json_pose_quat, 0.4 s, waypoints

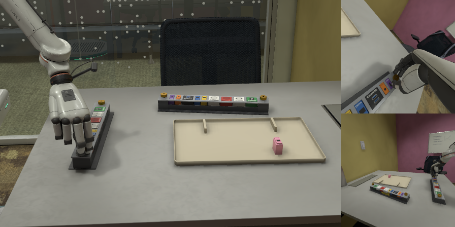R 476 -245 67, -1 0 -100, 31 -95 0, 21, tips 22 45 177, 34 87 178, 9 87 177, -14 57 94, -31 55 84. Base. Camera 624 -1525 741, 9 91 -41, 99 -11 -2
{"arm": {"position": [0.476, -0.245, 0.067], "rotation": [0.000, 0.988, 0.155, -0.003], "gripper": 0.021, "thumb": [0.022, 0.045, 0.177], "index": [0.034, 0.087, 0.178], "middle": [0.009, 0.087, 0.177], "ring": [-0.014, 0.057, 0.094], "little": [-0.031, 0.055, 0.084]}, "base": [0.000, 0.000, 0.000]}

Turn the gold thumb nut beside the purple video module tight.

{"arm": {"position": [0.476, -0.244, 0.067], "rotation": [0.000, 0.992, 0.127, 0.000], "gripper": 0.002, "thumb": [0.023, 0.058, 0.172], "index": [0.033, 0.081, 0.176], "middle": [0.008, 0.082, 0.175], "ring": [-0.014, 0.057, 0.089], "little": [-0.029, 0.056, 0.079]}}
